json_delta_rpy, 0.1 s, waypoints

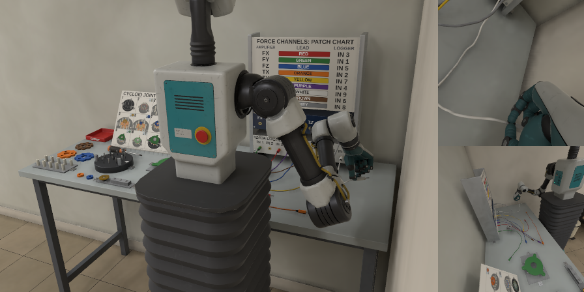R 335 -378 120, -30 -20 -93, 93 -30 -24, 0, tips 17 37 106, 19 53 109, 6 44 64, -10 42 58, -22 41 53. Base. Camera -932 -480 736, 84 40 -36, 42 -91 -5

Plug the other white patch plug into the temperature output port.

{"arm": {"position": {"x": 31.9, "y": 12.7, "z": 9.7}, "rotation": {"roll": 2.5, "pitch": 2.7, "yaw": 9.6}, "thumb": {"thumb_x": 1.1, "thumb_y": 4.1, "thumb_z": -2.2}, "index": {"index_x": 1.0, "index_y": -5.0, "index_z": -3.1}, "middle": {"middle_x": 0.0, "middle_y": 0.0, "middle_z": -0.1}, "ring": {"ring_x": 0.3, "ring_y": 0.6, "ring_z": -0.4}, "little": {"little_x": 0.8, "little_y": -0.3, "little_z": -0.8}}, "base": {"forward": 0.0, "left": -0.7, "turn_left": 0.0}}
